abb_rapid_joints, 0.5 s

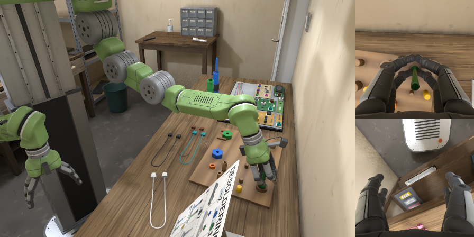R joints -15 -54 55 112 119 150 48, 272 -146 841, 0 0 -100, 9 100 0, 126, tips 18 -74 147, 18 74 147, -18 74 147, -18 -74 147. L joints 11 37 25 34 149 86 -100, 742 354 861, 38 18 -91, 43 -90 0, 0, tips 19 6 146, 18 -6 146, -18 -10 147, -18 11 146. Torso joints 685. Base. Camera 959 -232 1427, -63 58 -51, 69 72 -3
T_ROB_R: MoveAbsJ [-14.9,-54.2,55.3,112.4,118.6,149.6,48.3], vmax, fine, tool0;
T_ROB_R: g_MoveTo 126.1;
T_ROB_R: Set_thumb [18.4,-73.8,146.7];
T_ROB_R: Set_index [18.4,73.7,146.7];
T_ROB_R: Set_middle [-18.4,73.7,146.7];
T_ROB_R: Set_ring [-18.4,-73.6,146.7];
T_ROB_L: MoveAbsJ [11.0,37.3,25.5,33.8,148.6,85.9,-99.7], vmax, fine, tool0;
T_ROB_L: g_MoveTo 0.0;
T_ROB_L: Set_thumb [18.7,6.0,145.9];
T_ROB_L: Set_index [18.4,-6.0,146.0];
T_ROB_L: Set_middle [-18.4,-9.9,146.5];
T_ROB_L: Set_ring [-18.4,11.2,146.3];
Set_torso [684.5];
Set_base [0.0,0.0,0.0];

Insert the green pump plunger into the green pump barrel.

T_ROB_R: MoveAbsJ [-15.0,-54.3,55.2,112.5,118.6,149.6,48.4], vmax, fine, tool0;
T_ROB_L: MoveAbsJ [12.6,29.7,38.3,39.8,142.3,100.2,-105.6], vmax, fine, tool0;
T_ROB_L: Set_thumb [18.7,5.5,144.6];
T_ROB_L: Set_index [18.4,-4.7,144.4];
T_ROB_L: Set_middle [-18.4,-5.4,144.1];
T_ROB_L: Set_ring [-18.4,6.7,144.2];
Set_base [-0.1,0.1,0.0];
